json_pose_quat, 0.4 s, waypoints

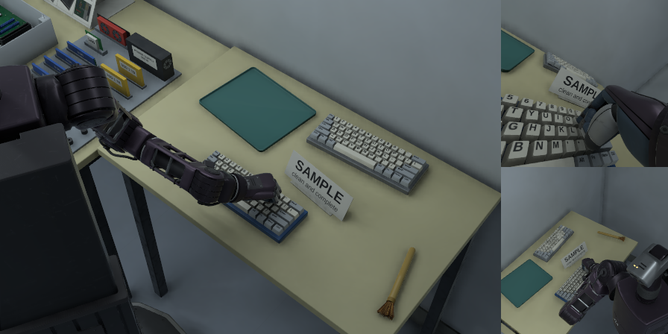R 26 -504 49, 8 -32 -94, -5 -95 32, 0, tips 18 37 67, 14 40 105, 5 37 63, -9 33 55, -19 33 50. Base. Camera -845 -168 1260, 61 -21 -76, -35 -94 -2
{"arm": {"position": [0.026, -0.504, 0.049], "rotation": [0.164, 0.985, -0.020, 0.043], "gripper": 0.000, "thumb": [0.018, 0.037, 0.067], "index": [0.014, 0.040, 0.105], "middle": [0.005, 0.037, 0.063], "ring": [-0.009, 0.033, 0.055], "little": [-0.019, 0.033, 0.050]}, "base": [0.000, 0.000, 0.000]}

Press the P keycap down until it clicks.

{"arm": {"position": [0.023, -0.504, 0.039], "rotation": [0.164, 0.985, -0.020, 0.044], "thumb": [0.018, 0.038, 0.067], "index": [0.015, 0.041, 0.105]}}
